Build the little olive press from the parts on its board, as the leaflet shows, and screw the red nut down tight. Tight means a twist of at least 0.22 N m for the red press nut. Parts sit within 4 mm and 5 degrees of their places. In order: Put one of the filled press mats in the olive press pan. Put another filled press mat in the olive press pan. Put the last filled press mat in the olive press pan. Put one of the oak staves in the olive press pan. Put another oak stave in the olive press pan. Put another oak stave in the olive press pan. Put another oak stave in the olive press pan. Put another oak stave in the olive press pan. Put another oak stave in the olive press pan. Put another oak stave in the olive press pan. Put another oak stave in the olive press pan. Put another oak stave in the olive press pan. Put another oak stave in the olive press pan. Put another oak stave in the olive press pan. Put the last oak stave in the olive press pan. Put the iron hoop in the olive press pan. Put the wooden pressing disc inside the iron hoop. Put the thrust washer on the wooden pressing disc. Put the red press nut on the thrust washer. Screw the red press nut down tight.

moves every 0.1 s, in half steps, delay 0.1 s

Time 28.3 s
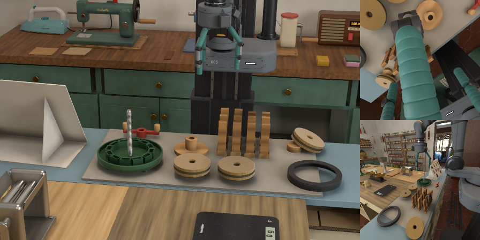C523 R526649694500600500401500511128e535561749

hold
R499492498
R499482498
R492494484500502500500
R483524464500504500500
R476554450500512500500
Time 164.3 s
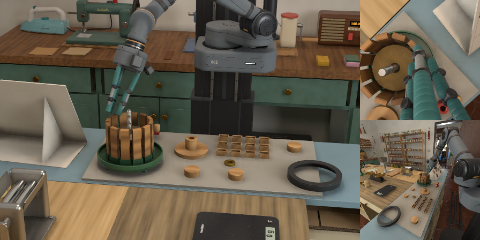C523 R450681690470586460405475518027e517589743

R598476505504502495500
R609492497505504493500
R611504487509504491519
R611516479510506490500
R609522476511508487500
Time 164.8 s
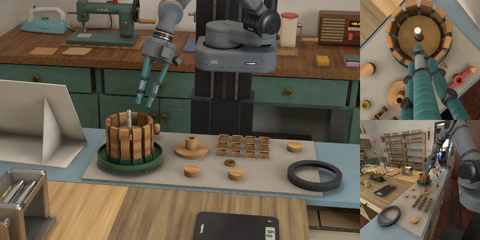C523 R475676690472589464404478519027e534577745

R609524474513506486500
R609524474511506487500
R609528474511508487500e541508476
R608528472511508487500e540516472
R608526472511508487500e537516467
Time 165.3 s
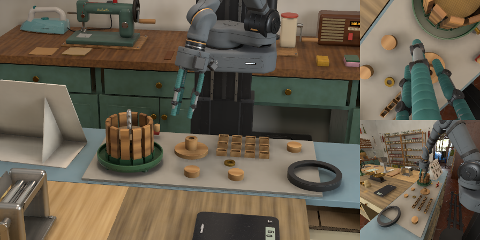C523 R505682684480595475404486524046e546576739

R607526471511508487500e540520468
R607528471511508487500e539522466
R608528472511508487500
R606528473510508488500
R606528473510506488500
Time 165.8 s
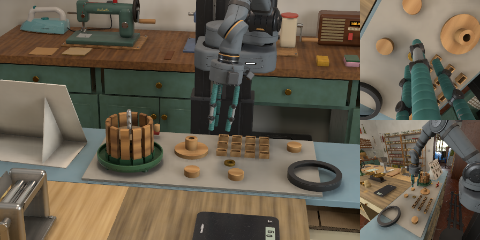C523 R534690676489599488405493530046e557581729

R607528475511506487500
R604528474510508490500
R605530472509506491500
R605532472507504492500
R601538473503504494500
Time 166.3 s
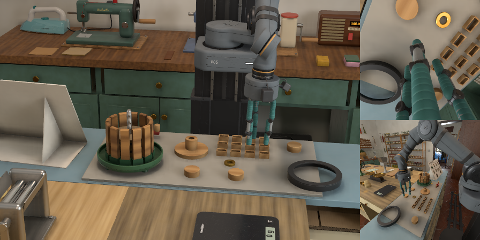C523 R563697669497600499407498536046e568590717

R593544475
R576546480e543548482
R553546485e532548488
R527538490
R506526494
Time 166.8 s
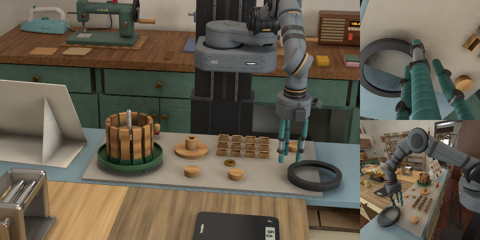C523 R586709663499600502408499538046e580603710

R499512498
R498504501499500498500
hold
hold
R497514499
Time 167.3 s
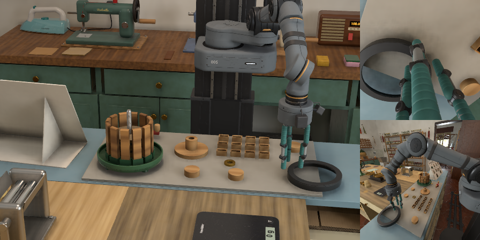C523 R586713663500600501407500538046e580605709

R495526498498500501468
R496530497
R500528500
R500516500
hold
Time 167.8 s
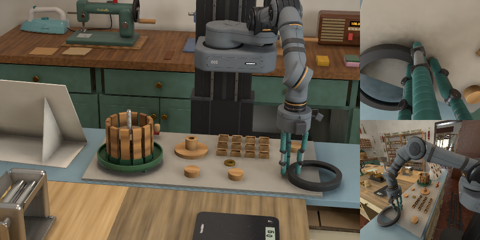C523 R586718663500600500408500538037e580609708

hold
hold
R499500498
R499498498
R499484498
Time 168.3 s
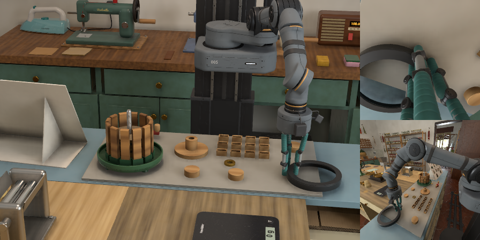C523 R586719663499600500407499538024e581609708

R493466499
R472444508498502496500
R448428516498506496500
R425428521499514498500
R414440525501524497500
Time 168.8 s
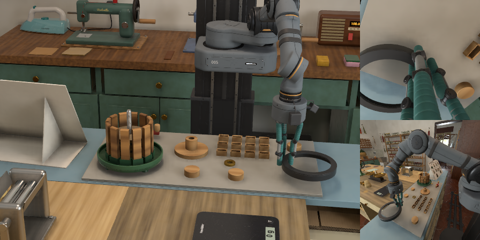C523 R580709664499600499408500539024e577601712

R414452525501532497500
R420458524502536499500
R425460524502538499500
R425462521499538498500
R425464521499538498500
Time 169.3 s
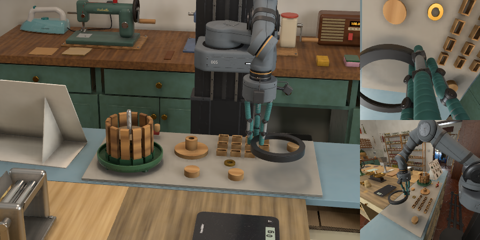C523 R558696671499600501424499565024e564589718

R426464523499538498500
R427466520499536498500e464484526
R425466521500536500500
R426466523498536501500
R425466521497538499500
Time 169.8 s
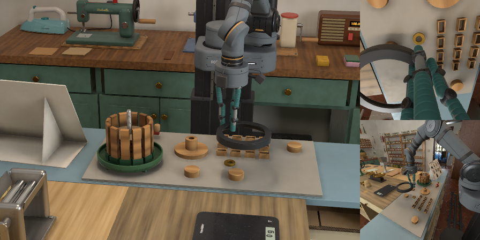C523 R537687677500600501451499587024e554584723

R426466523499536498500
R425464521497536499500
R427466520497536499500
R428466522498538501500
R425468521498538501500
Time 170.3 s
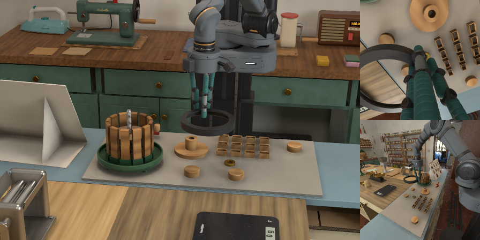C523 R517679683500600501485499599024e544580728

R424468522498536501500
R424470522497536499500
R422474523496536500500
R412478526498534501500
R405486530498530501500
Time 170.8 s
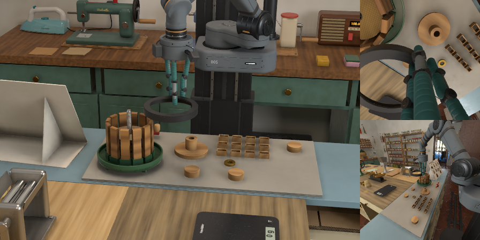C523 R496671689500600501521499598024e532578730

R404506528496522502500e441518504
R410528527496512502500e439530501
R431540523
R451542515497502504500
R476534506
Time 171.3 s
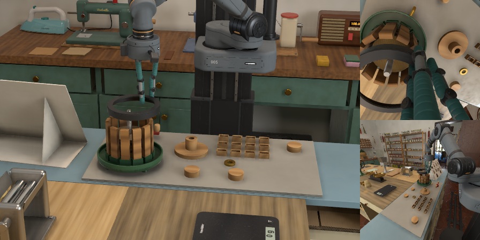C523 R472676696501600501538498593024e515584729

R492522502
R500508500
hold
hold
hold
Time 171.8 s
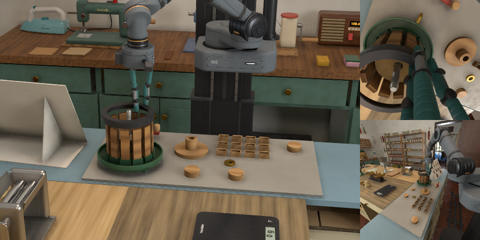C523 R469682697500600501538499592024e512587729

R503498501496498500500
R504502503
R504506503
R503508501496500502500
R502508499
R502506499
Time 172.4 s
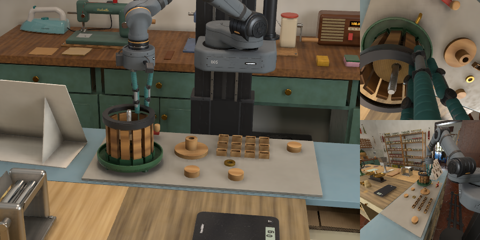C523 R469683698500600500537500593024e513588729

R500506500
R500506500
R500508500
R500512500
R499512498
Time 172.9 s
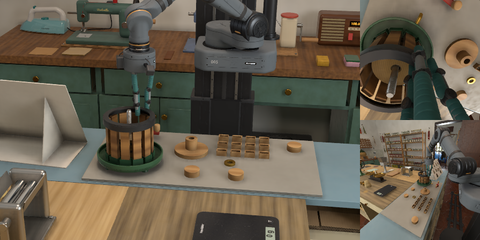C523 R470686698500600500537500593024e513589729

R500508500
R500504500
R500502500
hold
hold
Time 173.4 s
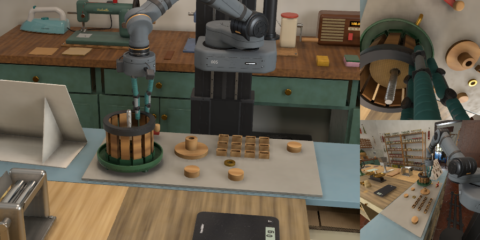C523 R469688698500600500537500593024e512590728

R500502500500500500515
R500500500500500500510
hold
R500496500
R500486500
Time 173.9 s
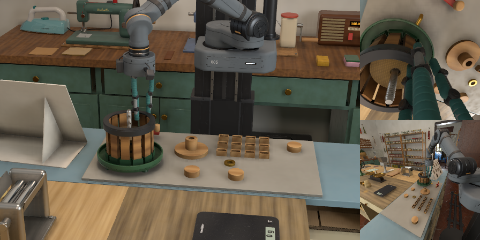C523 R469688698500600500537500593034e512590728

R502472499
R510462502
R524460503500500500521
R555470505
R581484507
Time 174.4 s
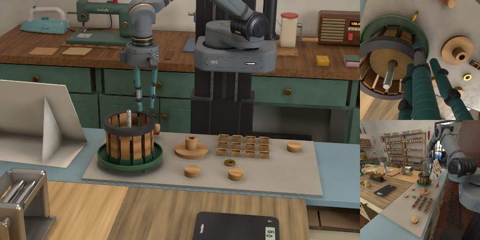C523 R473680698500600499537501593038e515585730

R596508506
R595528504
R589546501
R582556497
R573564497e531522495
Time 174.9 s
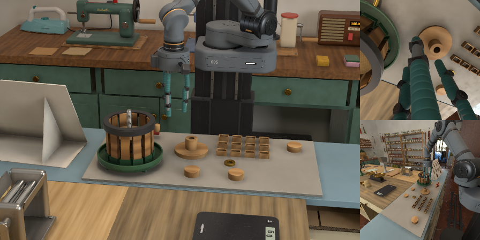C523 R498687699500600500537500593055e532581734

R562568497e522530491
R545564499e511530487
R526554498e506526490
R512538498
R504524500
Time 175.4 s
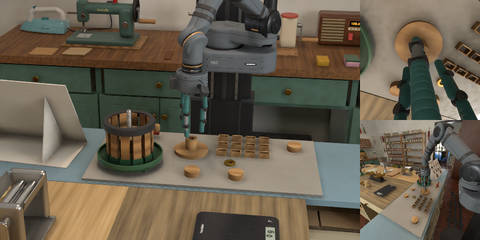C523 R511703699500600500537500593055e537588731

hold
hold
R500500500
hold
R500504500
R499514498
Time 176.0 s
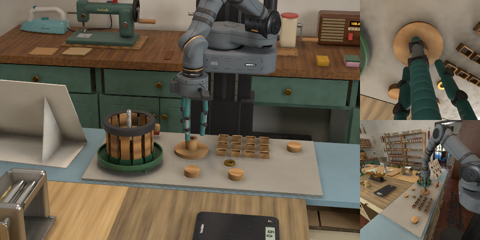C523 R511705699500600500537500593055e536590731

R500526496500500500474
R501532497
R499530498
R500516500
hold
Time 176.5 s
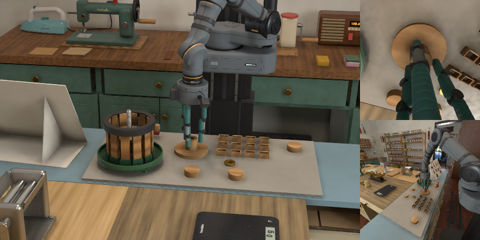C523 R511712698500600500537500593040e534594728

hold
hold
hold
R500500500
R500484500
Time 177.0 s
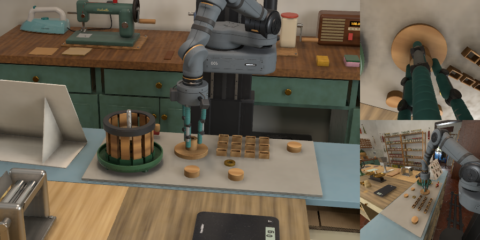C523 R511712698500600500537500593038e534594728

R497464499
R491432496
R483408493
R475396491
R467396486502500499500
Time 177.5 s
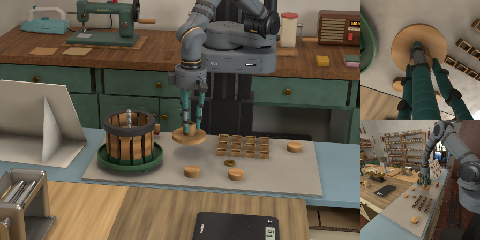C523 R509696697500600499537501593038e537586732

R458398481
R449404480
R433418477
R420432472
R408446467
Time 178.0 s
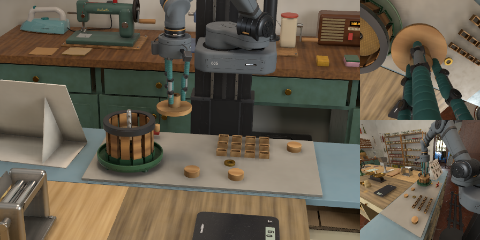C523 R495670692500600500537500593038e534578732

R402458464e428526466
R400472465
R403482466
R414500471
R431516477
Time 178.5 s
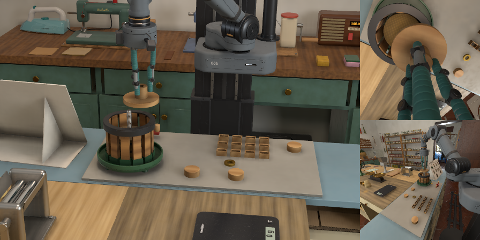C523 R469661682500600501537499593038e513584723

R463522486
R488520495
R499510498
R500502500
R498500501
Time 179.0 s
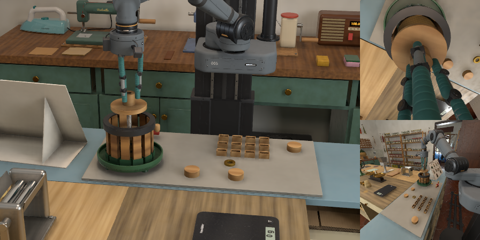C523 R462666680500600500537500593038e504589719

hold
hold
R501502502
R500508504
R500516504499500498500
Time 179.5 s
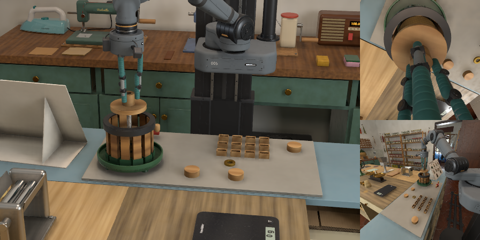C523 R462666680500600500537500593038e505589719

R501526502
R500536500
R500544500
R500546500
R501548502
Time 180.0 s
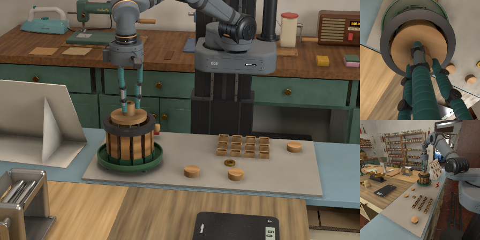C523 R462676680501600500537500593038e504592719

R500546500
R500542500
R500530500
R500520500
hold
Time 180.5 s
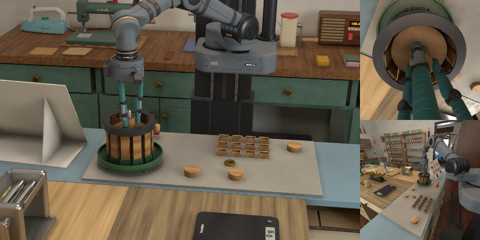C523 R462687680501600500537500593038e503597718

hold
hold
R500502500500500500514
R500502500500500500513
hold
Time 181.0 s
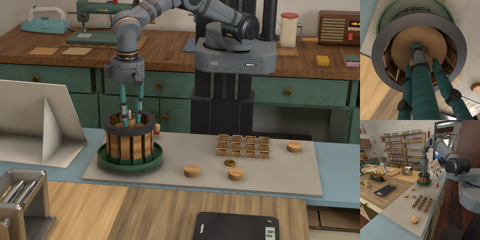C523 R462687680500600500537500593038e504598718

R500496500
R500480500
R499462498
R497438490
R501422477
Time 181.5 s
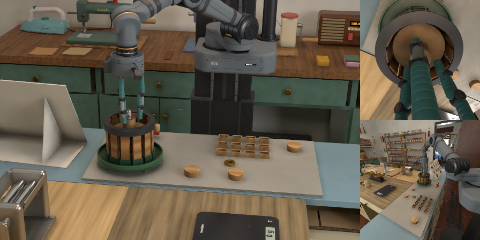C523 R462681680500600500537500593051e504596718

R517432450
R539456429
R565484427e532514463
R585508439e552514470
R598528466e569504489
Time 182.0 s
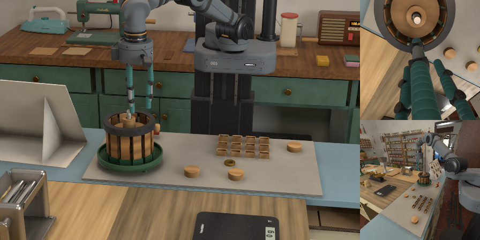C523 R472669665500600500537500593051e507593712

R602540491e581498507
R599548511
R596550519
R594552523
R594554523
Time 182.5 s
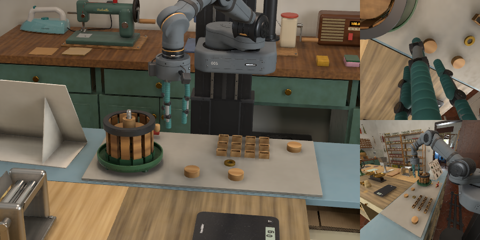C523 R499681665500600500537500593051e527593713

R595554525
R595554525
R591556526
R588558526
R586562525
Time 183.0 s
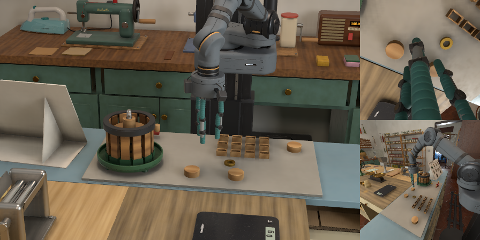C523 R522695672500600500537500593051e544594718

R580566523
R562564519
R539558513
R519544506
R505528502
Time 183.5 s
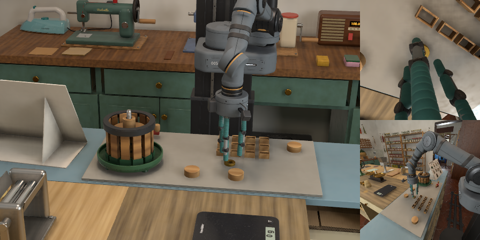C523 R541714678500600500537500593051e554600719

R500512500
Re504506507
hold
hold
R499508498
